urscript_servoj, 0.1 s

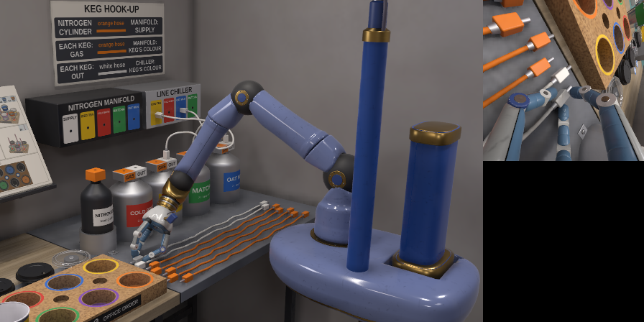R joints -5 53 9 97 65 43 -75, 532 279 21, -1 71 -70, 86 36 35, 25, tips 0 -20 147, 18 10 147, -18 10 147. Torso joints 581. Base. Camera -568 1346 702, 56 -79 -26, -81 -58 2
servoj([-0.0920, 0.9227, 0.1548, 1.6946, 1.1307, 0.7430, -1.3018])
rq_move(211)
set_thumb([0.000, -0.020, 0.147])
set_index([0.018, 0.010, 0.147])
set_middle([-0.018, 0.010, 0.147])
set_torso([0.581])
set_base([0.000, 0.000, 0.0000])

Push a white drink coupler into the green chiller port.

servoj([-0.0918, 0.9238, 0.1556, 1.6947, 1.1321, 0.7408, -1.3045])
rq_move(228)
set_thumb([0.000, -0.015, 0.147])
set_index([0.013, 0.008, 0.147])
set_middle([-0.014, 0.007, 0.147])
